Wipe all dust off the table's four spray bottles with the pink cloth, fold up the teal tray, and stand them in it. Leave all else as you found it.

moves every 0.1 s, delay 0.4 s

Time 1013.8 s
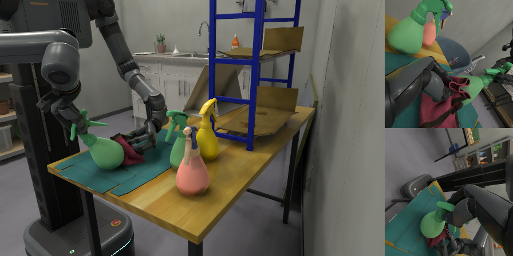C519 R419562428534587535417510555010t521534623i525563625m506559623r487552619e338505409 L443585452424521439436487576000t513470623i523455623m506453624r488456619e421541572

L517503483499513493500
L513502482498511493500t508469488i499516492m500510495
L500499494499502499500t508466485i499518490m500511494
L489496507501492505500
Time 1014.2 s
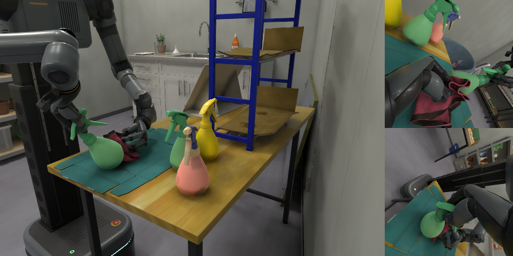C519 R419562429534587535417511554010t520534623i525563625m506559624r487553620e338506409 L438585457431516430428482567000t512470623i523455623m506452625r488456619e413541580

L481498514501487508500
L481500513500488507500
L496501503500497502500
Rt502533484 L511501491500508496500
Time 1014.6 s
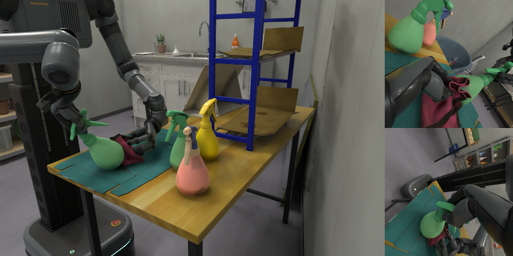C519 R419562428534587535417510555010t520535623i525563625m506559624r487553620e338505409 L442586453424520438435486575000t512470623i523454623m506453625r488456619e419541575

L517501483499513493500
L513500481498512493500t508469488i499517492m500510495
L501498494500502499500t508466486i499518490m500511494
L489498509501492505500
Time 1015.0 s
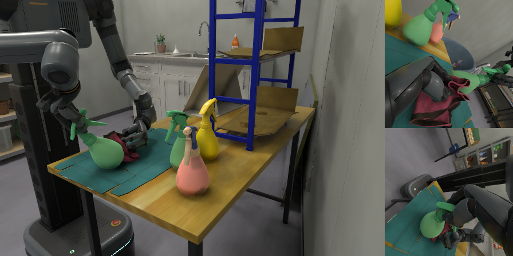C519 R419562429534587535417511554010t520535623i525563625m506560624r487553620e338506409 L438585456429517431429482568000t512470623i523454623m506452625r488456619e416541577

L481501515501487508500
L482502513500488507500
L496502503500497502500
L511502491500507496500
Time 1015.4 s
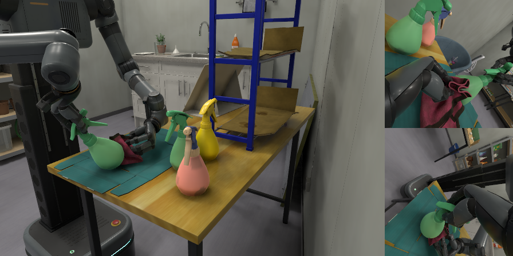C519 R419562428534587535417510555010t520535623i525563625m506559624r487553620e338505409 L442585452424521439436487576000t512470623i523455623m506453625r488456619e421541572

L517501483499513493500t508470488i499517491m500511494
L513501482498512493500t507473490i499515493m500509495r500499501
L502499492499504498500t508469487i499517491m500510494
L493498503501496502500t508466486i498519490m500511494r500501500
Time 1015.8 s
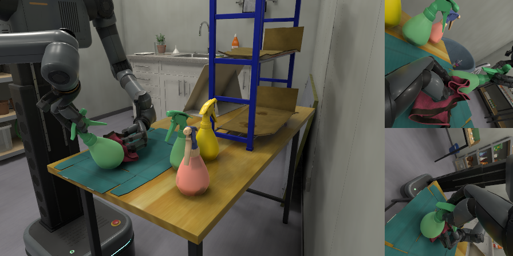C519 R419562429534587535417511554010t519535623i525563625m506560624r487554620e338506409 L438585456430517431429482568000t512470623i523454623m506452625r488456619e415542577

L491499505502495503500t508466485
L495500502
hold
Lr500501500
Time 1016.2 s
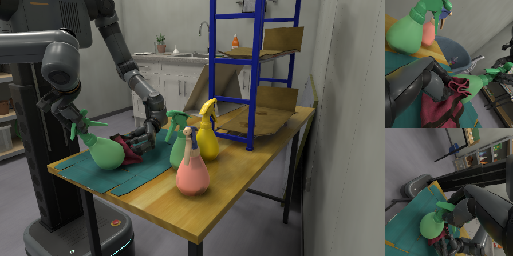C519 R419562428534587535417510555010t520535623i525563625m506560624r487553620e338505409 L442585452424521439436487576000t512470623i523454623m506452624r488455619e420541573

L499500499
R501501502 L503498503
R501497502 L508496507
R504492504498500502500 L513493511t508469487i499517491m500510494
